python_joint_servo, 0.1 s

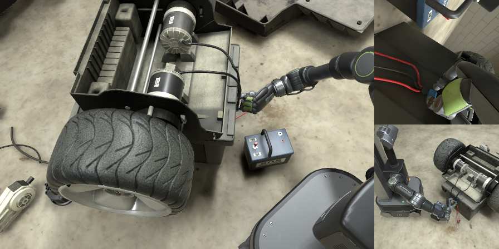R joints 100 40 18 73 59 -67 128, 552 -137 217, 84 50 -19, -52 85 -5, 8, tips 17 34 111, 18 68 113, 7 50 68, -12 46 61, -26 44 56. Torso joints 136. Camera 172 295 1119, 42 -23 -88, -63 -77 -10
arm.servo_j([1.740, 0.704, 0.318, 1.272, 1.026, -1.172, 2.234])
arm.gripper.move(0.008)
arm.move_thumb(0.017, 0.034, 0.111)
arm.move_index(0.018, 0.068, 0.113)
arm.move_middle(0.007, 0.050, 0.068)
arm.move_ring(-0.012, 0.046, 0.061)
arm.move_little(-0.026, 0.044, 0.056)
torso.move(0.136)

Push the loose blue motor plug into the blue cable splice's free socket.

arm.servo_j([1.717, 0.691, 0.336, 1.245, 1.035, -1.174, 2.223])
arm.gripper.move(0.026)
arm.move_thumb(0.016, 0.021, 0.113)
arm.move_index(0.017, 0.078, 0.113)
arm.move_middle(0.007, 0.050, 0.071)
arm.move_ring(-0.012, 0.046, 0.063)
arm.move_little(-0.026, 0.044, 0.058)
